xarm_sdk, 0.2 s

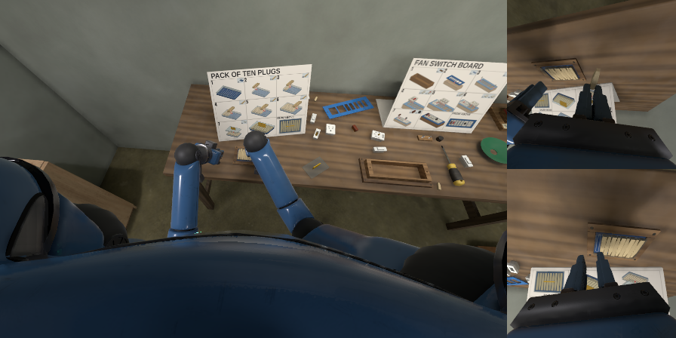R 530 27 64, 41 -5 -91, -24 96 -16, 22. L 487 191 95, 55 -19 -82, 34 94 0, 8. Base. Camera 92 7 789, 44 5 -90, 11 -99 0
right.set_servo_cartesian([529.9, 27.1, 64.5, -170.3, 22.4, -162.1])
right.set_gripper_position(199)
left.set_servo_cartesian([487.1, 191.0, 94.9, 179.7, 35.4, 160.1])
left.set_gripper_position(72)
base.move(0.0, 0.0, 0.0)

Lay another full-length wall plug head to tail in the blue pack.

right.set_servo_cartesian([524.9, 0.1, 74.1, -162.5, 17.6, -146.9])
left.set_servo_cartesian([492.3, 171.2, 94.6, 180.3, 35.6, 163.0])
left.set_gripper_position(63)
base.move(-0.1, 0.1, 0.0)
